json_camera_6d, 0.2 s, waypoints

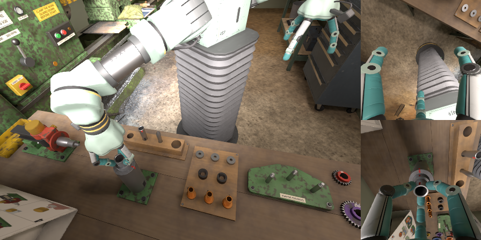R -177 112 492, 7 67 74, 81 -47 35, 25, tips 0 -20 146, 18 10 146, -18 10 146. L 392 -238 549, 8 66 75, -78 50 -36, 142, tips 0 82 147, 71 -41 147, -71 -41 147. Base. Camera 641, -8 -66 -75
{"right": {"position": [-0.177, 0.112, 0.492], "rotation": [-0.585, -0.577, 0.570, 0.808, -0.472, 0.352], "gripper": 0.025, "thumb": [0.000, -0.020, 0.146], "index": [0.018, 0.010, 0.146], "middle": [-0.018, 0.010, 0.146]}, "left": {"position": [0.392, -0.238, 0.549], "rotation": [0.615, 0.558, -0.557, -0.785, 0.503, -0.362], "gripper": 0.142, "thumb": [0.000, 0.082, 0.147], "index": [0.071, -0.041, 0.147], "middle": [-0.071, -0.041, 0.147]}, "base": [0.000, 0.000, 0.000]}

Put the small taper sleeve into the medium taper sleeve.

{"right": {"position": [-0.175, 0.120, 0.499], "rotation": [-0.586, -0.573, 0.573, 0.808, -0.473, 0.353], "gripper": 0.011, "thumb": [0.000, 0.002, 0.134], "index": [-0.008, -0.006, 0.128], "middle": [0.008, -0.006, 0.128]}, "left": {"position": [0.392, -0.238, 0.549], "rotation": [0.615, 0.559, -0.557, -0.785, 0.503, -0.362], "gripper": 0.142, "thumb": [0.000, 0.082, 0.147], "index": [0.071, -0.041, 0.147], "middle": [-0.071, -0.041, 0.147]}, "base": [0.000, 0.000, 0.001]}
